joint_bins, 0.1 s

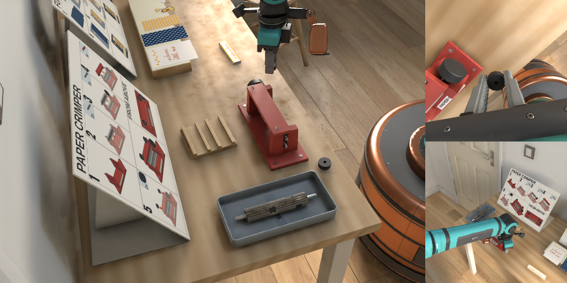R joints 21 -1 108 0 72 -160, 600 -212 85, 0 0 -100, -66 -76 0, 25. Camera 1067 576 765, -24 -65 -72, -91 42 -7

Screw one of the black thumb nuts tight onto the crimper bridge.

124 130 121 128 133 132 37
